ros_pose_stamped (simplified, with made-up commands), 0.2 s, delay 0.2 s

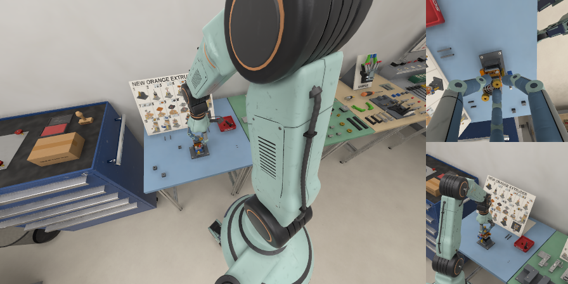R 375 -45 141, 0 0 -100, -40 92 0, 22, tips 0 -20 147, 16 9 146, -17 9 147. Base. Camera 28 164 678, 45 -36 -82, -63 -77 0
pose: {position: {x: 0.3752, y: -0.0451, z: 0.1408}, orientation: {x: -0.204, y: 0.979, z: -0.001, w: 0.002}}
gripper: {position: 0.0223}
thumb: {thumb_x: 0.0000, thumb_y: -0.0198, thumb_z: 0.1470}
index: {index_x: 0.0161, index_y: 0.0093, index_z: 0.1462}
middle: {middle_x: -0.0167, middle_y: 0.0094, middle_z: 0.1469}
base: {forward: 0.0000, left: 0.0000, turn_left: 0.000}

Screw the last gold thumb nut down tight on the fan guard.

pose: {position: {x: 0.3752, y: -0.0451, z: 0.1403}, orientation: {x: -0.561, y: 0.828, z: -0.004, w: 0.004}}
index: {index_x: 0.0160, index_y: 0.0092, index_z: 0.1462}
middle: {middle_x: -0.0165, middle_y: 0.0094, middle_z: 0.1469}
base: {forward: -0.0001, left: 0.0001, turn_left: 0.000}
